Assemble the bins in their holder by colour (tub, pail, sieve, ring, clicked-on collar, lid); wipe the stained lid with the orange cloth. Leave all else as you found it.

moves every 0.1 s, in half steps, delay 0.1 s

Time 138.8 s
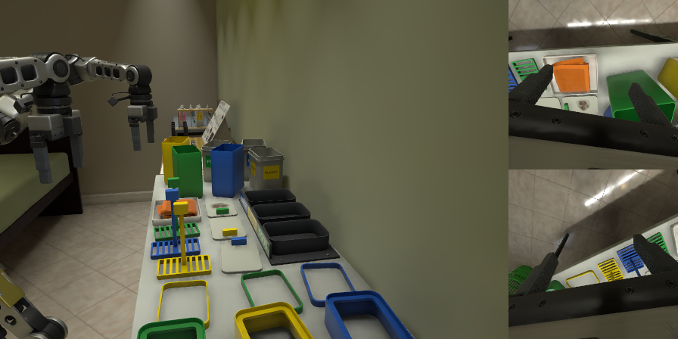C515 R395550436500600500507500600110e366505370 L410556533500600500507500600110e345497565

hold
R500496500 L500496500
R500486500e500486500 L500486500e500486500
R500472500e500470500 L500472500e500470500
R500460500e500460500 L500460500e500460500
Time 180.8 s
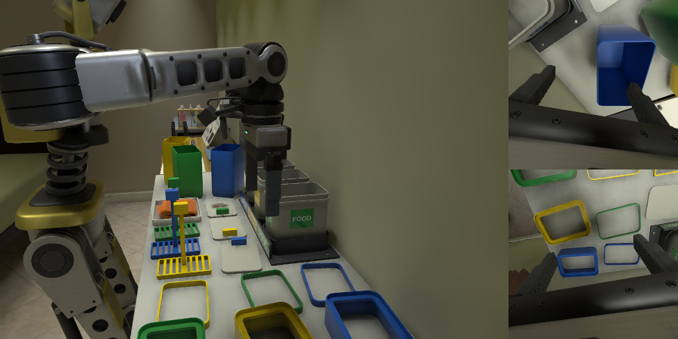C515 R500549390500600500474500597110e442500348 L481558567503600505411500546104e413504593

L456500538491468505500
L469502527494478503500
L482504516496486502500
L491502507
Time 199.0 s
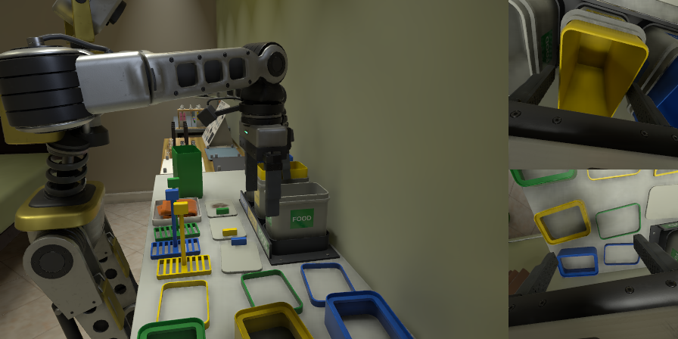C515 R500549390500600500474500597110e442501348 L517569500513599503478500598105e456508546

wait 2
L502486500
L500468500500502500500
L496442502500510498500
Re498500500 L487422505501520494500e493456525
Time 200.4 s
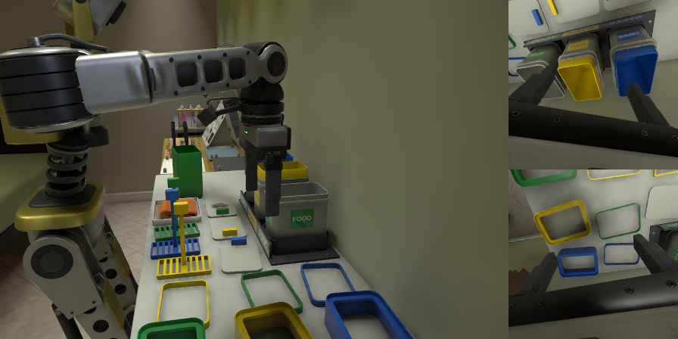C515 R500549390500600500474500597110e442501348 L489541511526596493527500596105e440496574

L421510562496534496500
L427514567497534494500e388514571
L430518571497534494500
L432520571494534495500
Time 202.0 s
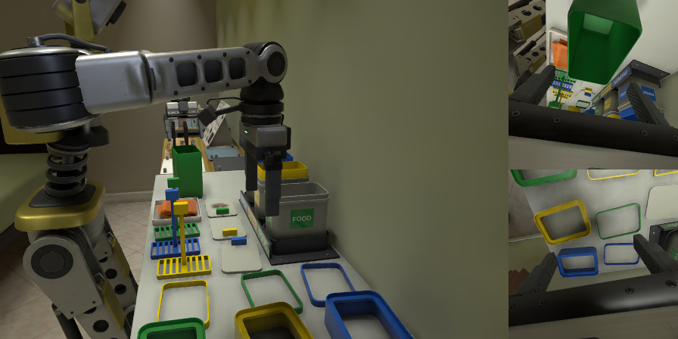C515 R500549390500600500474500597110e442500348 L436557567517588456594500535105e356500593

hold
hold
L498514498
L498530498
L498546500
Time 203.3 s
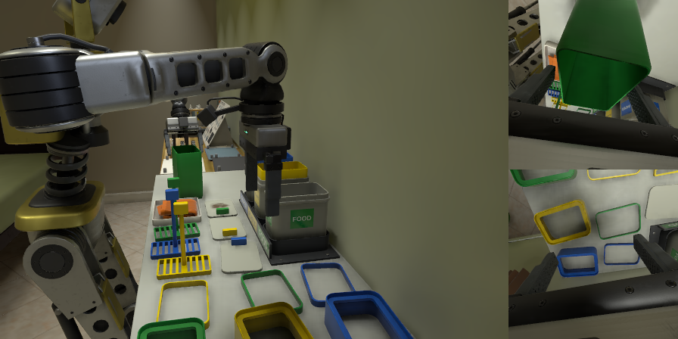C515 R500549390500600500474500597110e442500348 L436570567516588456594500535104e358500594

L500500500
hold
hold
hold
L500486498500500500490
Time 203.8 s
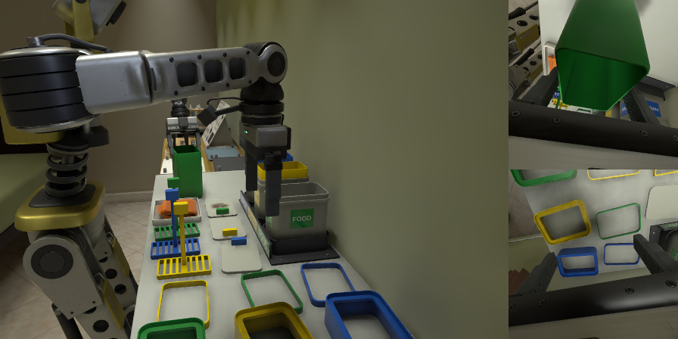C515 R500549390500600500474500597110e442500348 L436570567516589456594500535087e358500594

L503468494
L512442481500496500500
L522424466500492500500
L529414455498484500500
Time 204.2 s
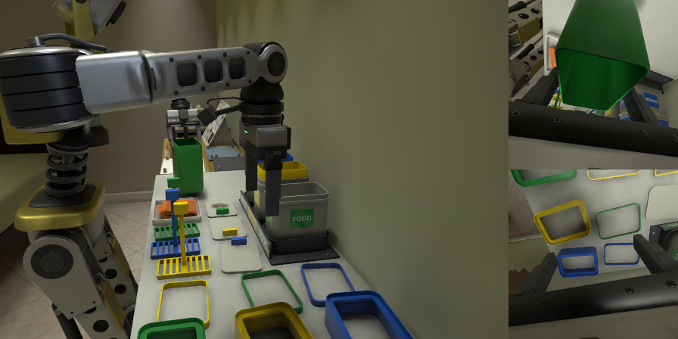C515 R500549390500600500474500597110e442500348 L438559563518589457593500538087e358500594

L534414447498474500500
L536416443500470500500
L541420440498470500500
L549428435498470500500
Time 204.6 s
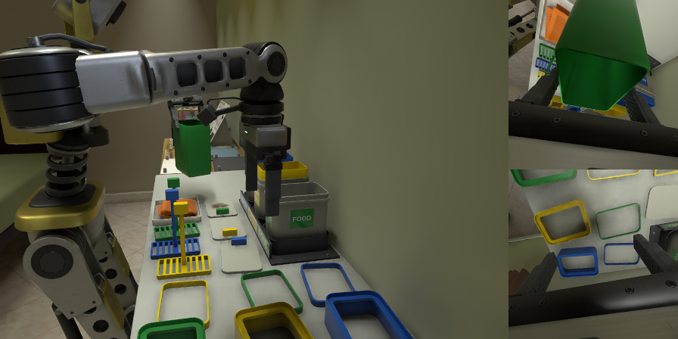C515 R500549390500600500474500597110e442500348 L445542552525589461584500554087e362500595

L555438431498470500500
L562450428498470500500e607490511
L564458426498470500500e621480501
L568464425500470498500e626474491
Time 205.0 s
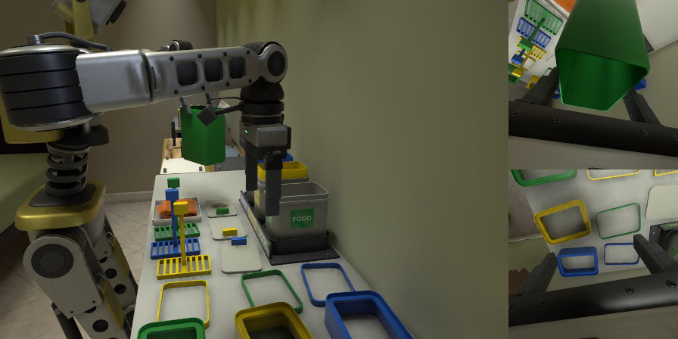C515 R500548391500600500474500597110e442500348 L458530537533589467570500571087e382500599

L570470425500470500500
L570476425498470500500
L570480423498470500500
L572482423500470498500
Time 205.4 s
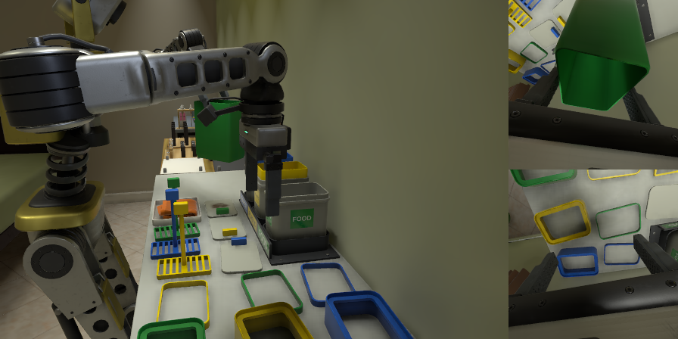C515 R500549390500600500474500597110e442500348 L475523518540589477549500587087e417492591

L572486423500470498500
L574490425498472500500
L574492425498472500500e581472418
L574494425498470498500e572468409
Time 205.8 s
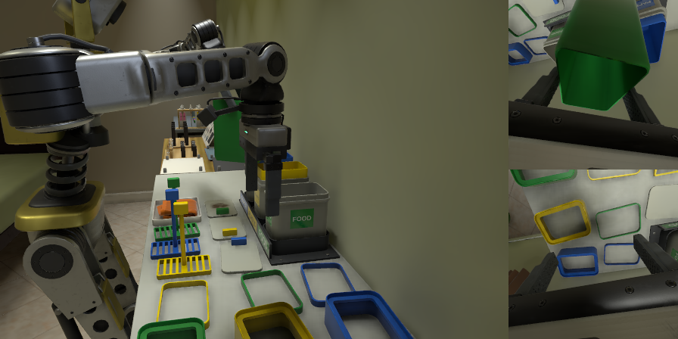C515 R500549390500600500474500597110e442500348 L489521503544589485532500595087e434488578

L572494425500470498500e564478406
L572496425500470500500e559486398
L574502425498470500500e549490395
L574506425498472498500e540494392
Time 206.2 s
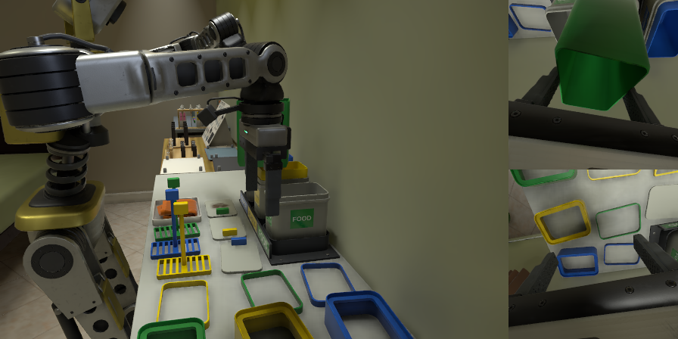C515 R500549390500600500474500597110e442500348 L508520484547588497506500600087e451482551

L572510427500472498500
L567520433500472500500
L558532442500474500500
L538534464498482500500
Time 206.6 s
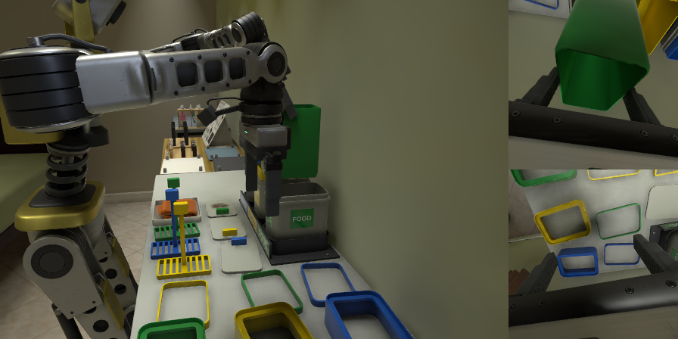C515 R500549390500600500474500597110e442500348 L522525469546588508485499599087e457484525

L518530484498488500500
L508518499
hold
hold
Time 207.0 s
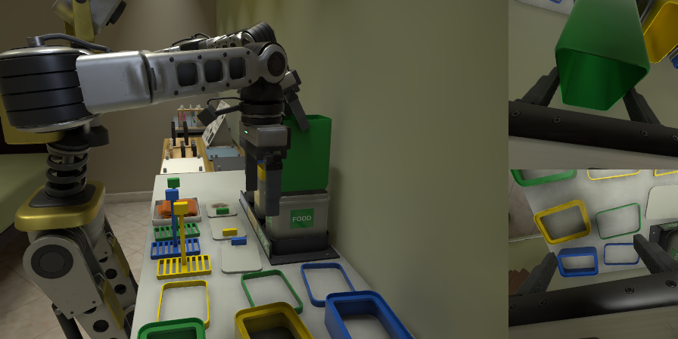C515 R500549390500600500474500597110e442500348 L525529467546588510479500598087e457487520

hold
L498508500
L498516502
L500522502
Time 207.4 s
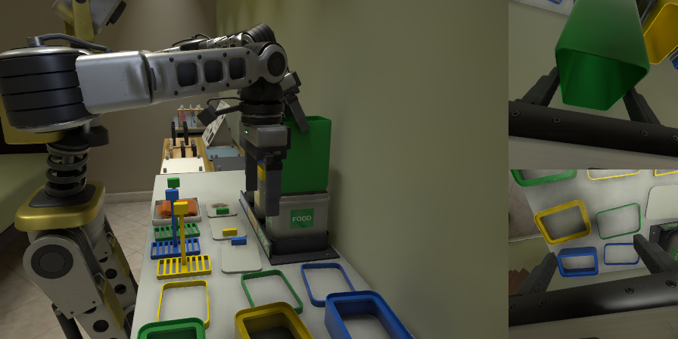C515 R500549390500600500474500597110e442500348 L524531467546588509480500598087e458488521

L500526502
L500538500
L500552500e504520502
L500570500e504528504
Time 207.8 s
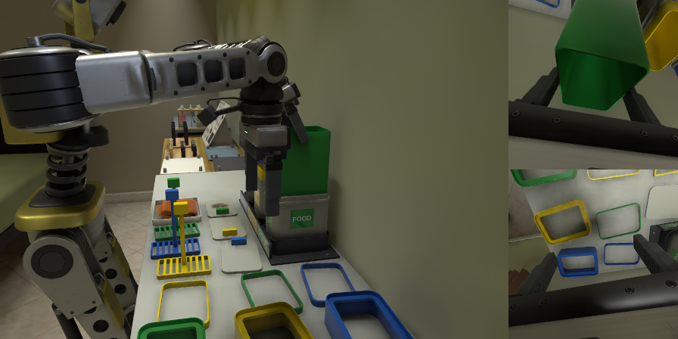C515 R500549390500600500474500597110e442500348 L524538467546588509480500598087e458490521

L500582500e504538502
L500588500e504542496
L498584500
L498572500
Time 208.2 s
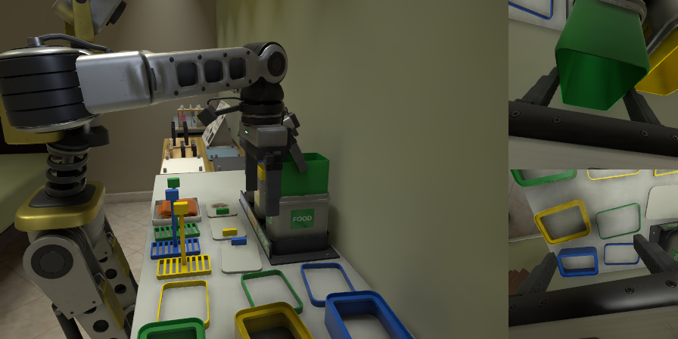C515 R500549390500600500474500597110e442500348 L525556467546588509480500598087e459498522

L498558500
L500538500
L500524500
L500512500
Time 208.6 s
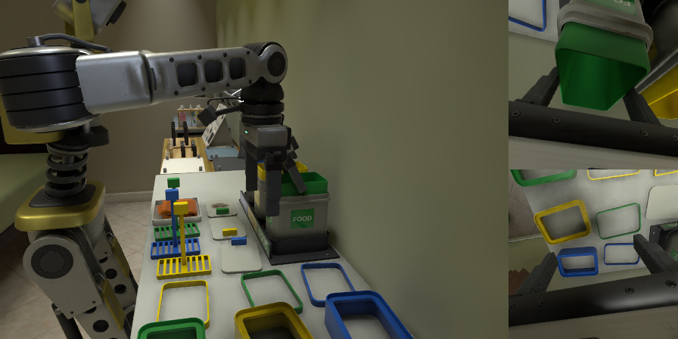C515 R500549390500600500474500597110e442500348 L524568467546588509480500598087e459506521

hold
hold
L500502500500500500518
hold
hold
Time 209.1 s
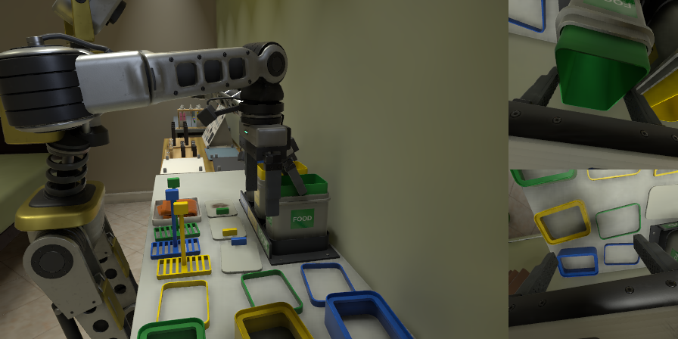C515 R500549390500600500474500597110e442500348 L524568467546588509480500598105e459506521

hold
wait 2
L500488500
L496472500
L477460494500500502500
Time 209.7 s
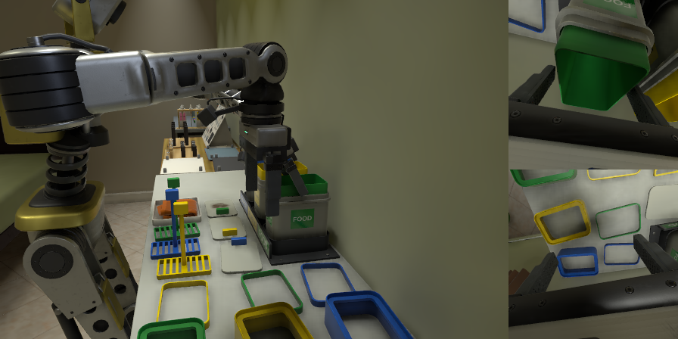C515 R500549390500600500474500597110e442500348 L524567467546588509480500598105e459506521

L451454487499500506500
L426460480499498512500e498468518
L408474476496498520500e499472514
L400484477496500524500
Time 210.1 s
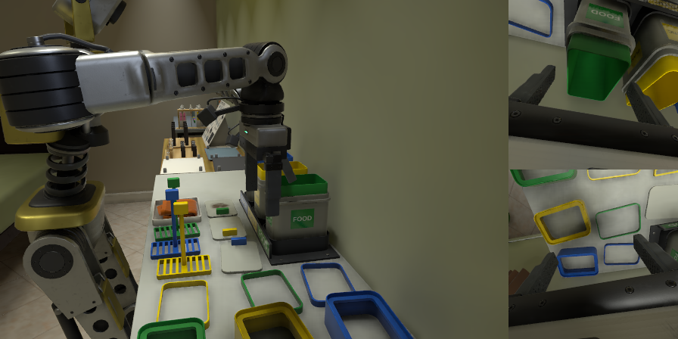C515 R500549390500600500474500597110e442501348 L512558464540591508479500598105e459499525

L395488481496500524460
L393494483496498524460
L393500487496498524460
L392506493496500524473
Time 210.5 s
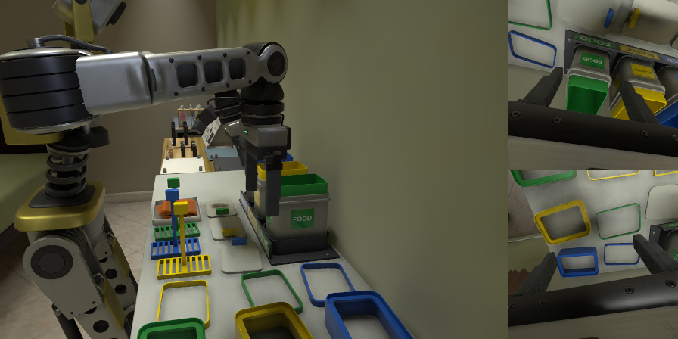C515 R500549390500600500474500597110e442501348 L489555460524597505479500598060e459499528

L392508495496500524500e501514514
L392510497496498524500e501514512
L394512499496498524500e501516512
L400514499496498524500
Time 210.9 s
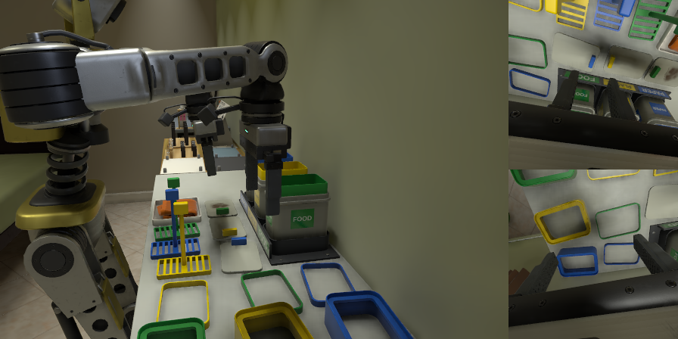C515 R500548391500600500474500597110e442500348 L468556459510599502478500598042e459501530

L410512499496498522500
L434510499496500516500
L460508500497500510500
L482504500
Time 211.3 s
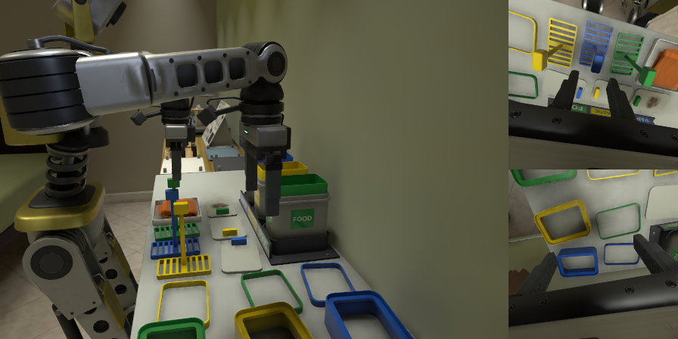C515 R500549390500600500474500597110e442501348 L449559459495600499478500597042e459506531

L494502499
hold
hold
L500514500
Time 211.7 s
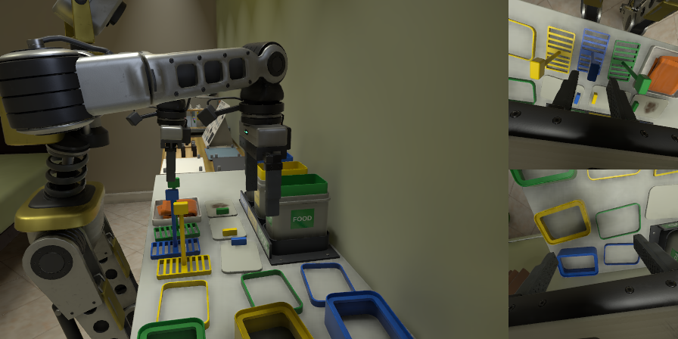C515 R500549390500600500474500597110e442501348 L447560459493600498477500597042e459507532

L498528500
L498544502
L500552500
L500544500
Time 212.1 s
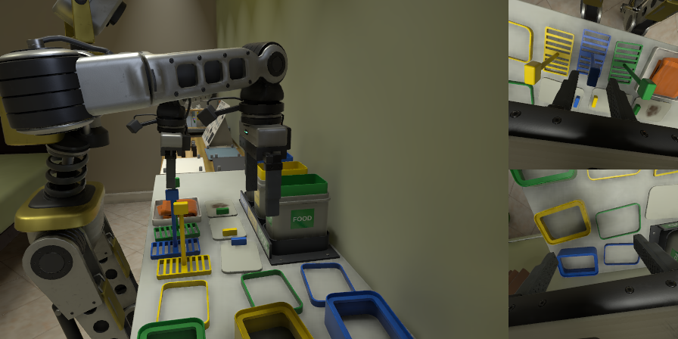C515 R500549390500600500474500597110e442501348 L446567459493600499477500597042e458512532

L500530500
L500516500
hold
hold
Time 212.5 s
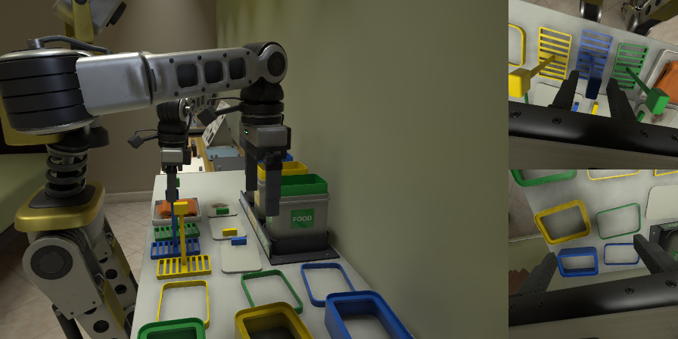C515 R500549390500600500474500597110e442501348 L446573459493600498477500597042e458514532

hold
L500500500500500500466
hold
hold
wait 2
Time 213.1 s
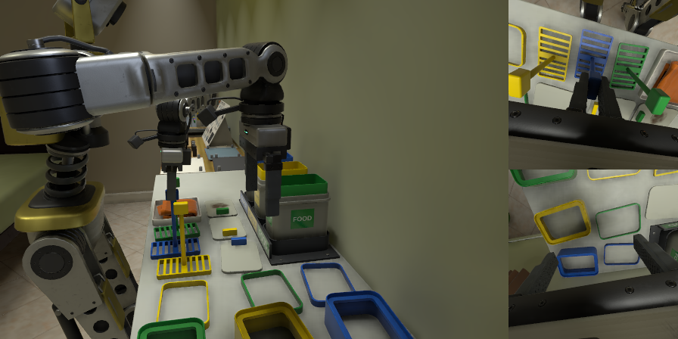C515 R500549390500600500474500597110e442501348 L446573459493600498477500597015e458514532

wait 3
L502486502
L507472507
L522452520
L534436536
